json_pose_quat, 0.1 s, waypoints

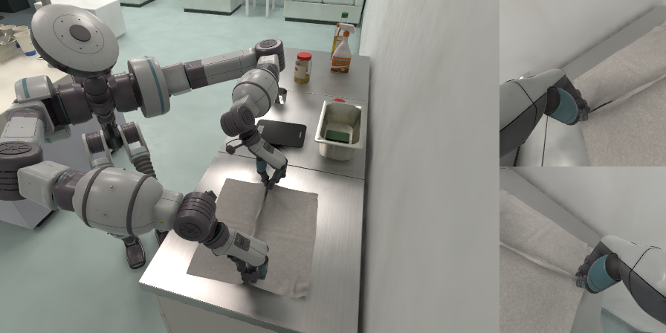R 918 204 42, -1 0 -100, 65 76 0, 0, tips 22 46 154, 31 62 155, 6 58 153. L 655 428 41, 1 -1 -100, -65 -76 0, 0, tips 19 -48 154, 31 -60 154, 4 -59 154. Camera 1319 -7 805, -67 36 -66, 47 88 0
{"right": {"position": [0.918, 0.204, 0.042], "rotation": [0.003, -0.348, -0.938, 0.000], "gripper": 0.000, "thumb": [0.022, 0.046, 0.154], "index": [0.031, 0.062, 0.155], "middle": [0.006, 0.058, 0.153]}, "left": {"position": [0.655, 0.428, 0.041], "rotation": [0.001, 0.939, -0.345, 0.004], "gripper": 0.000, "thumb": [0.019, -0.048, 0.154], "index": [0.031, -0.060, 0.154], "middle": [0.004, -0.059, 0.154]}}

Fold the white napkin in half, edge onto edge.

{"right": {"position": [0.918, 0.205, 0.054], "rotation": [0.004, -0.348, -0.938, -0.001], "thumb": [0.026, 0.085, 0.136], "index": [0.028, 0.037, 0.143], "middle": [0.007, 0.049, 0.147]}, "left": {"position": [0.655, 0.428, 0.054], "rotation": [0.001, 0.939, -0.345, 0.003], "thumb": [0.026, -0.088, 0.136], "index": [0.028, -0.037, 0.143], "middle": [0.007, -0.049, 0.148]}}
